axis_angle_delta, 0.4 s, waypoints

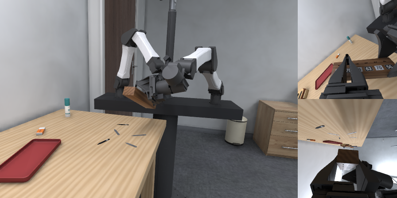R 396 -69 111, 87 -32 -39, 37 92 8, 52. L 470 -108 211, -26 -92 -28, -80 37 -48, 8. Camera 1253 27 315, -97 -11 -21, -12 99 4

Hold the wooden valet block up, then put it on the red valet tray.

right position: 0.0 0.0 0.0; rotation: -0.70 0.29 0.66 0.1; gripper: 4.2
left position: 0.2 0.0 -0.2; rotation: 0.63 0.14 0.77 0.6; gripper: 0.0
